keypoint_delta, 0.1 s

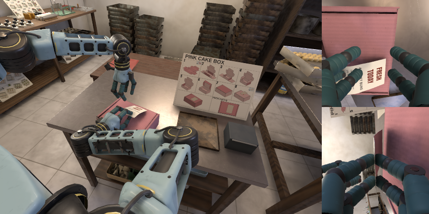R -111 472 486, 45 21 87, -10 98 -19, 0, tips 19 -6 130, 19 5 130, -19 5 131, -19 -5 131. L -132 438 578, 0 100 0, 45 0 89, 39, tips 19 27 132, 19 -27 131, -19 -27 131, -19 27 131. Base. Camera 1447, 5 66 75, 100 -8 0

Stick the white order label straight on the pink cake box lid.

R499497502498530495496529491t500509496i500483491m500476485r500526483 L543524479499499500499500500t500500500i500501500m500500500r500499500 B500500500
